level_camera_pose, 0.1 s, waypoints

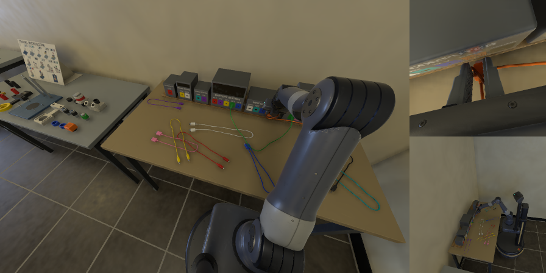R 368 528 577, 16 87 47, 95 0 -31, 17. Base. Camera 593, 0 79 61, 100 0 0
R592632394516587547595500469017 B500500500

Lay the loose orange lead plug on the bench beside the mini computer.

R592632394515587547595500469000
